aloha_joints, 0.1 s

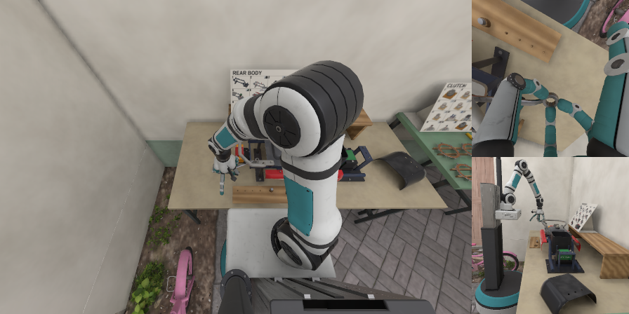R joints -38 18 129 -8 33 -17, 384 232 191, 4 -6 -100, 47 88 -4, 21, tips 0 -18 133, 111 -36 130, 12 15 132, -10 14 132, -57 -19 147. Torso joints 713. Base. Head 0 57. Camera 11 188 906, 54 0 -84, 0 -100 0
[-0.666, 0.322, 2.254, -0.135, 0.576, -0.305, 0.13, 0.000, -0.018, 0.133, 0.111, -0.036, 0.130, 0.012, 0.015, 0.132, -0.010, 0.014, 0.132, -0.057, -0.019, 0.147, 0.713, 0.000, 0.000, 0.000, 0.001, 0.996]

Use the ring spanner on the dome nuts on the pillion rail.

[-0.670, 0.322, 2.250, -0.145, 0.587, -0.293, 0.04, 0.000, 0.000, 0.117, 0.112, -0.036, 0.130, 0.001, 0.000, 0.118, -0.001, 0.001, 0.120, -0.057, -0.019, 0.147, 0.713, 0.000, 0.000, 0.000, 0.001, 0.996]
